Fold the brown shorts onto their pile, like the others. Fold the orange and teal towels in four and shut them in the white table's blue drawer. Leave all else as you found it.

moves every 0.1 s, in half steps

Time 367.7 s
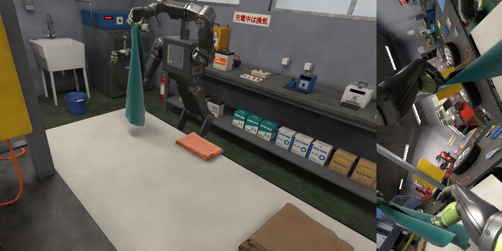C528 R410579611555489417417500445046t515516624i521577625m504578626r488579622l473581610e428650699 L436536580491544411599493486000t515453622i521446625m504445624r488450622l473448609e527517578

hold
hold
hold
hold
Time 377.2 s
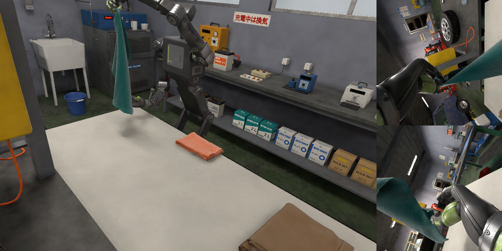C528 R420643599483452414402500520046t515516624i521577625m504578626r488579622l473581610e467657706 L414520579533544416594493534000t516453621i521445625m504445624r488450622l473448609e489519607

R497496493e485500491
R493496488e483502488
R490496485502502499500e480502485
R491494482e481500482
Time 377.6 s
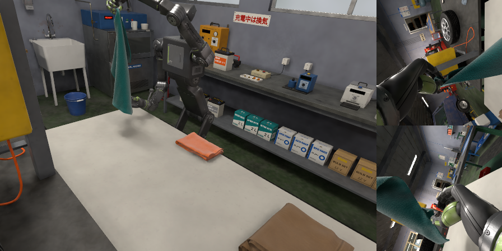C528 R418642596482453414402500521046t515516624i521577625m504578626r488579622l473581610e463657703 L414520579533544416594493534000t516453621i521445625m504445624r488450622l473448609e489519607

R489492480e482498481
R488492482e481498479
R488494482e479498481
R488494482e479498481
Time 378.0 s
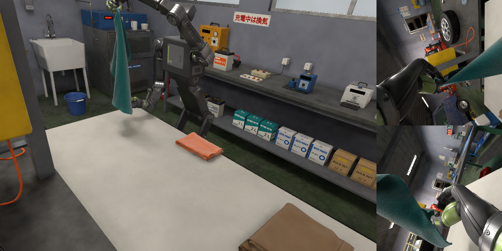C528 R415641592482453414402500521046t515516624i521577625m504578626r488579622l473581610e459657699 L414520579533544416594493534000t516453621i521445625m504445624r488450622l473448609e489519606

R488492482e479498481
R488490482e479498481
R488492482e479496481
R488492482e484496480
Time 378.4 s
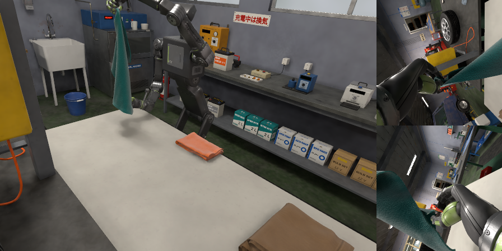C528 R412640587482453414402500521046t515516624i521577625m504578626r488579622l473581610e455656695 L414520579533544416594493534000t516453621i521445625m504445624r488450622l473448609e489519606

R488490482e488496479
R489488483e488496482
R492486483e485496484
R494480487e483496485
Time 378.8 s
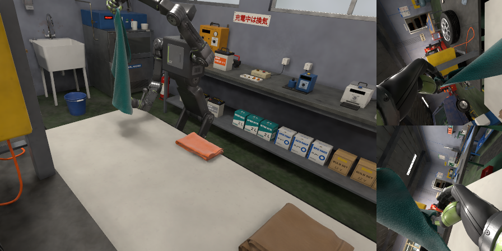C528 R409638583482453414402500521046t515516624i521577625m504578626r488579622l473581610e452655691 L414520579533544416594493534000t516453621i521445625m504445624r488450622l473448609e489519606

R496478488e486496488
R498476494e492498493
R501478502
R502482506
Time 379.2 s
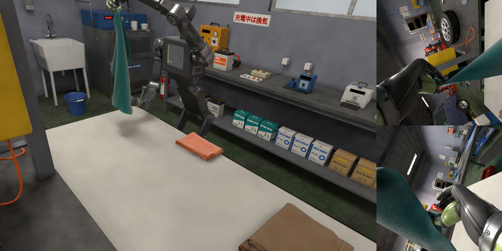C528 R408633582482453414402500521046t515516624i521577625m504578626r488579622l473581610e450655690 L414520579533544416594493534000t516453621i521445625m504445624r488450622l473448609e489519607

R502486506
R503492503
hold
hold
